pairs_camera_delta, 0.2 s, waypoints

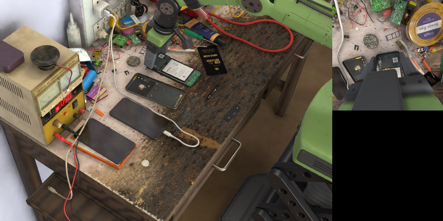R -30 -162 1391, -19 55 81, 52 -64 56, 66. Camera 1759, 4 -63 -77

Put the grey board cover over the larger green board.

position x=+0 y=+2 z=+3 grip=-5
